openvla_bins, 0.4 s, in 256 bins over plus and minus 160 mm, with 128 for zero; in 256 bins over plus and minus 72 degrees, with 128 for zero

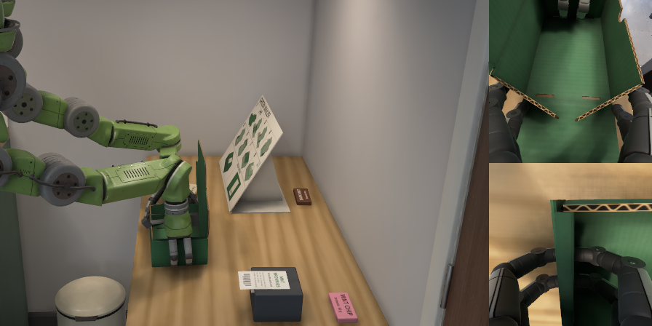R -167 257 1628, 3 92 38, -18 -37 91, 5, tips 19 -12 130, 18 9 129, -18 8 129, -18 -13 129. L -209 159 1817, 11 92 -38, -98 3 -20, 126, tips 18 77 145, 18 -84 141, -18 -69 147, -18 69 147. Base. Camera 861, 4 -93 -37

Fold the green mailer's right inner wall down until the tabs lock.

128 128 128 128 128 128 22 128 124 129 128 133 130 128 133 130 128 121 129 128 128 128 128 128 128 255 128 128 128 128 128 128 128 128 128 128 128 128 128 128 128
